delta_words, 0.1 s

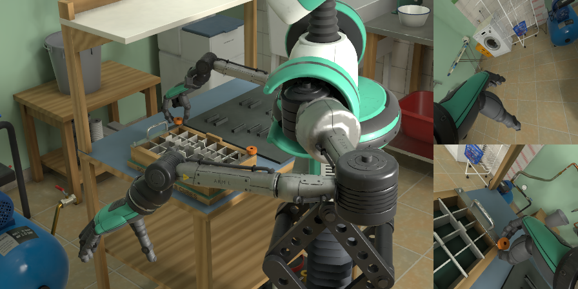R -153 939 1962, 1 100 0, -93 1 37, 31, tips 14 23 125, 24 68 125, 6 69 126, -9 40 59, -21 40 53. L -201 764 1030, 0 100 0, 98 0 -22, 96, tips 15 12 123, 21 -106 124, 4 -106 125, -13 -107 122, -28 -104 102. Base. Camera 1833, -1 47 88, 100 3 0

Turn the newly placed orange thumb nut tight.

R up 1 away 1 tipnear 1 ccw 29 close 1t501501500i500500500m500499500r499500505l500499505 L right 0 B500500500
